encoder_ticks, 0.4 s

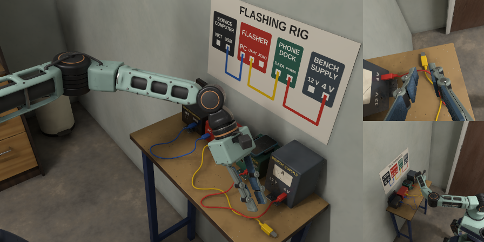R joints -31 94 -85 74 -112 -54 43, 671 -222 74, 14 -59 -79, -97 -22 0, 26. Torso joints 388. Camera 244 -634 745, 37 71 -60, 88 -47 0
1694,3120,1080,2887,774,1429,2540,26,388

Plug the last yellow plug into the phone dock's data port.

1696,3127,1077,2879,769,1420,2564,26,388
